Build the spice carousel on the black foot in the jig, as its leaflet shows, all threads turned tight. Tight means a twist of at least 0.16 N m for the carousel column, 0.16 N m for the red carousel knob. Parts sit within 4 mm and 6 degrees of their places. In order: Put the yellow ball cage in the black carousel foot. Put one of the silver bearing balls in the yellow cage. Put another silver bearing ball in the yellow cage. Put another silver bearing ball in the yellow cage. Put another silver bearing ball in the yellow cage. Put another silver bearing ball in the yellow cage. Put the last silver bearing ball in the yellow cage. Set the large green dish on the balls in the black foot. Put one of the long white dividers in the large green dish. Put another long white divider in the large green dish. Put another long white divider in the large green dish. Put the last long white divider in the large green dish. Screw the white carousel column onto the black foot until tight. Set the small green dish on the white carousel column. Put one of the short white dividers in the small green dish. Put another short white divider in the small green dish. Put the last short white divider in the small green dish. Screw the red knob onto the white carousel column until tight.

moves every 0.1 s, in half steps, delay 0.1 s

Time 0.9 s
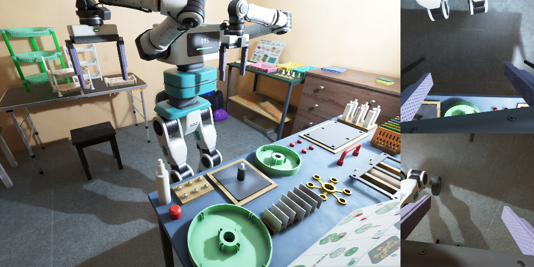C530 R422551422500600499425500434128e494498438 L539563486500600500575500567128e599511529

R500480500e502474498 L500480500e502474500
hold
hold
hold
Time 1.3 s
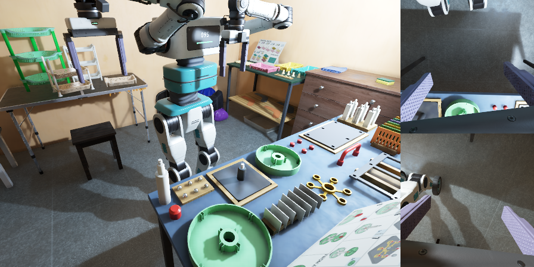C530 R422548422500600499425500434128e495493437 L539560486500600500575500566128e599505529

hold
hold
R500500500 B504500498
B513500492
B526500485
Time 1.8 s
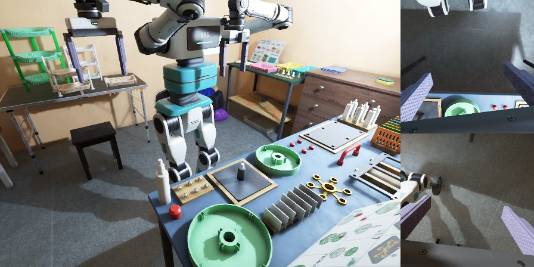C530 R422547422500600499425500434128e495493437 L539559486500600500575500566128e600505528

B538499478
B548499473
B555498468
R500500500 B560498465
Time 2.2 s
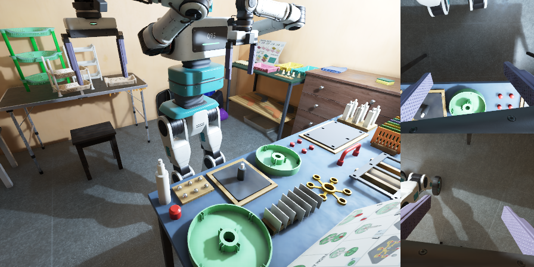C530 R425548414500600499421500439128e498493425 L545559470500600500579500562128e609505509

B562498464
B562498465
B558498467
B551499470
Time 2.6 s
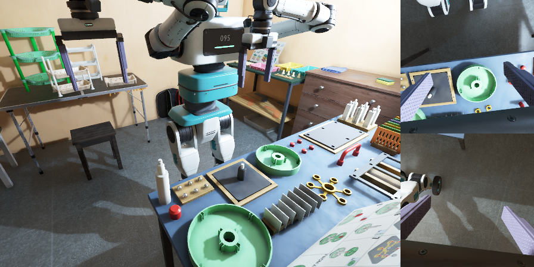C530 R429548400500600499415500448128e503493402 L555559442500600500585500553128e622505474

R498500502 B543499475
B532499481
B520499488
R500500502 B508500495
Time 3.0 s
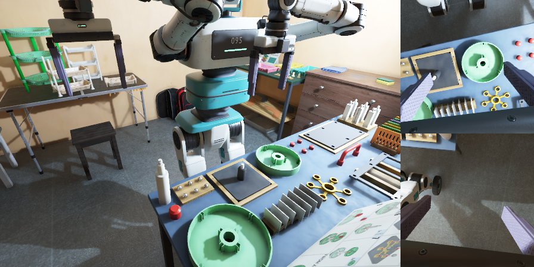C530 R431548389500600499411500454128e504493386 L560560422500600500589500546128e629505448

hold
hold
hold
hold
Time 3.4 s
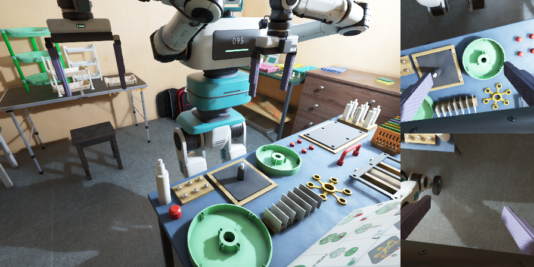C530 R431548389500600499411500455128e505493384 L560559420500600500589500545128e629505445

hold
hold
L511512491500496500460
L524528480500490500460
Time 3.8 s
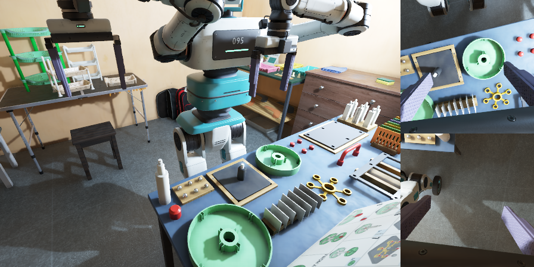C530 R431548389500600499411500455128e505493384 L560559420500600500589500545128e629505445

L537546467500482500460
L550558459500476500460
L557566453500474500460
L559568449500472500472
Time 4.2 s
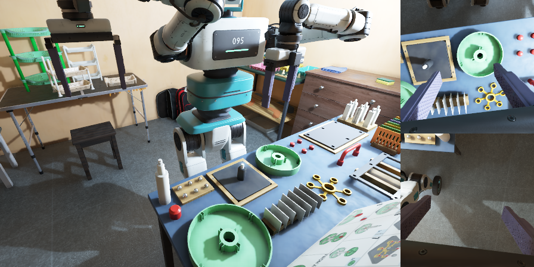C530 R431548388500600499411500455128e505493384 L568569413500600500583500556087e634511447

L559570449498472500500
L559570449498472500500
L559568449498472500500
L559568449498472500500
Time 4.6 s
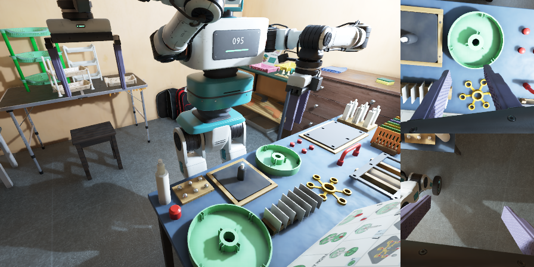C530 R431548388500600499411500455128e505493384 L581584402500600500569500572059e638521451

L559570449498472500500
L559570449500472498500
L559568449498472498500
L559568449498474500500
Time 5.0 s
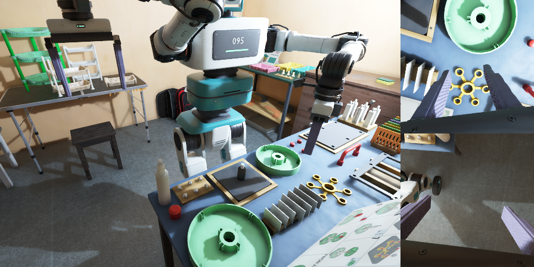C530 R431548388500600499411500455128e505493384 L594600391500600501552499586059e638528451

L557566451498474500500
L553562453498474500500
L540548462498480500500
L527532474498488500500
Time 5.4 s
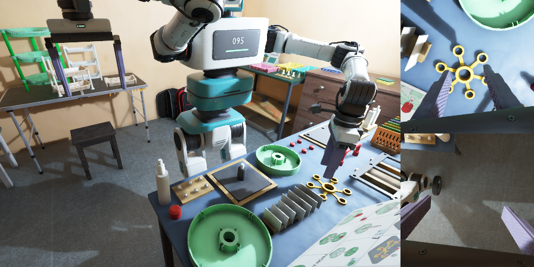C530 R431548388500600499411500455128e505493384 L607615381500600501533499594059e636536449

L513516487498494498500
hold
L498498498498500500500
hold
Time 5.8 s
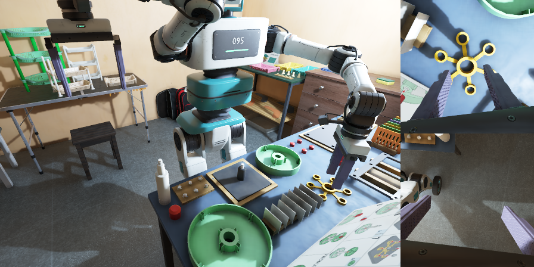C530 R431548388500600499411500455128e505493384 L611619377500600501527499596059e634538447

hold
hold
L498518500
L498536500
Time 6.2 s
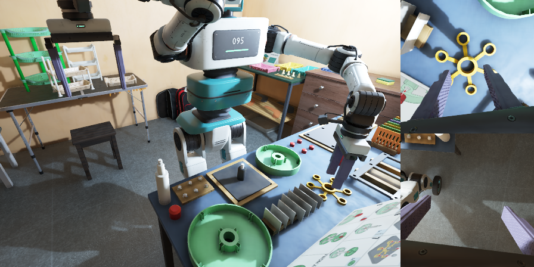C530 R431548388500600499411500455128e505493384 L611619377500600500527500596059e634538447

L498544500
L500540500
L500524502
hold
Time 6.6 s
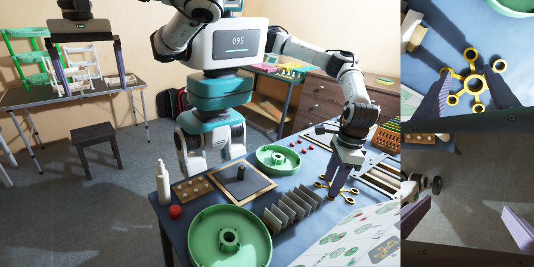C530 R431548388500600499411500455128e505493384 L610628377500600500528500596059e632542447

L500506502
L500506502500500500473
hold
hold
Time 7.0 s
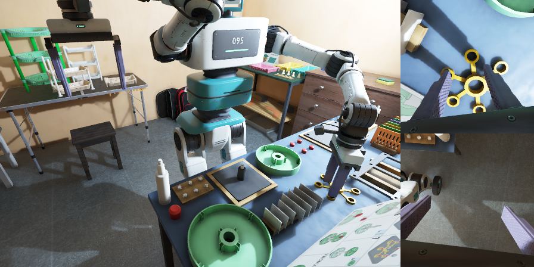C530 R431548389500600499411500455128e505493384 L610628377500600499527501596059e633542447

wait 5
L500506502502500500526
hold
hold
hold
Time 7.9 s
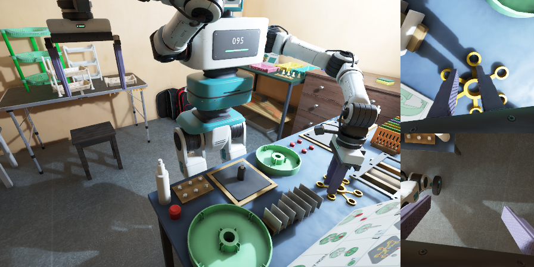C530 R431548389500600499411500455128e505493384 L610628377500600499527501596032e633542447

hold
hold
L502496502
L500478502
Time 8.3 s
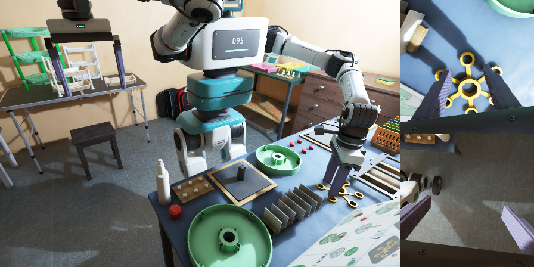C530 R431548388500600499411500455128e505493384 L610628377500600500527500596058e632542447

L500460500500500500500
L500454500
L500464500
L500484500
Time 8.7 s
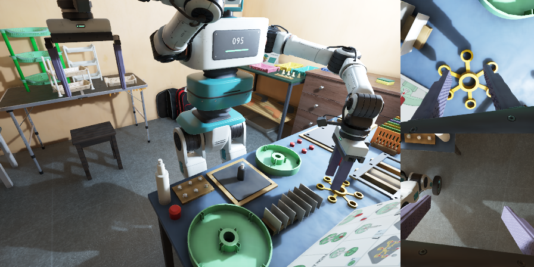C530 R431548388500600499411500455128e505493384 L610620377500600500528500596058e634539447

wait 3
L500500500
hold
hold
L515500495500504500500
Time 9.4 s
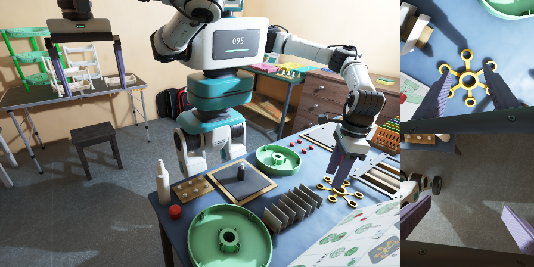C530 R431548388500600499411500455128e505493384 L610619377500600500528500596058e634538447

L529500491500508500500
L533500489500508500500
L531500489500508500500
L519500492500506500500
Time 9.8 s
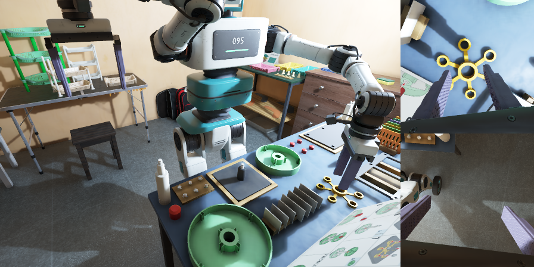C530 R431548388500600499411500455128e505493384 L616619375500600500532500595058e634538447

hold
hold
hold
L502520500
L502538500
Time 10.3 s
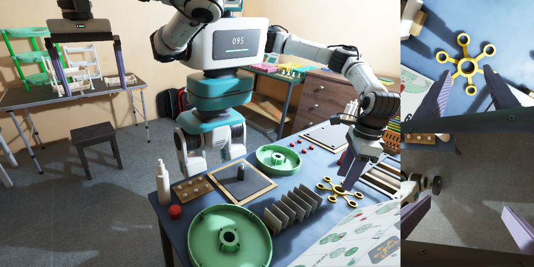C530 R431548388500600499411500455128e505493384 L618619375500600500534500594058e633538447

L500546500
L498542500
L500526500
hold
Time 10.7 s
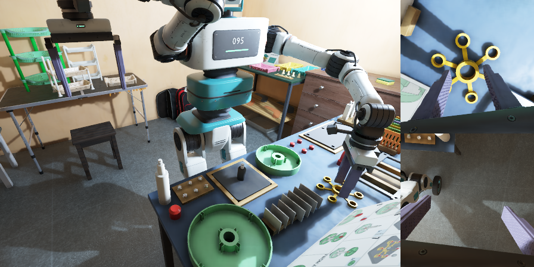C530 R431548388500600499411500455128e505493384 L618628374500600500534500594058e632542446

hold
L500500500500500498474
hold
hold
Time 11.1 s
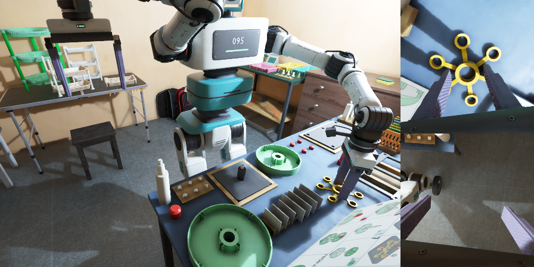C530 R431548388500600499411500455128e505493384 L618629375500600500534500594058e631543446

hold
hold
hold
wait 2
L496482502
